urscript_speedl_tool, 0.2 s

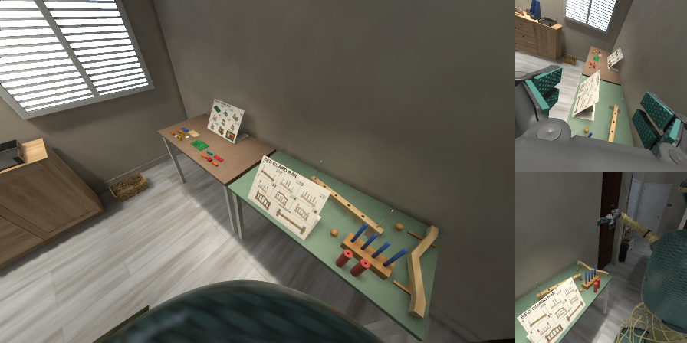R 506 219 237, -64 32 70, 73 -4 68, 112. Base. Camera 883, 0 68 73, 100 0 0

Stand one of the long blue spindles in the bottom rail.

speedl(in_tool([-0.004, 0.002, -0.008, 0.00, 0.00, 0.00]), a=5)
rq_move(0)
set_base([0.012, 0.000, 0.22])
